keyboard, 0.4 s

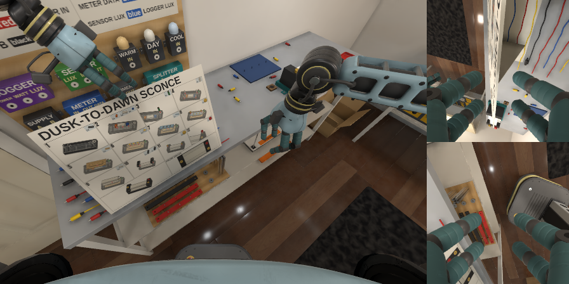R 174 411 287, -10 99 -4, 34 0 -94, 34, tips 19 -25 131, 19 25 131, -19 25 131, -19 -25 130. L -210 261 341, 50 86 8, -60 28 75, 32, tips 19 23 131, 19 -24 131, -19 -24 131, -19 24 131. Base. Head 0 55. Camera 1363, 0 82 57, 100 0 0

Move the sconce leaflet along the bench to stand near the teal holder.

R> x1 L> d7 f28 s8 x21 thumb 0 -6 -1 index 0 8 -2 middle 0 8 -2 ring 0 -8 -2
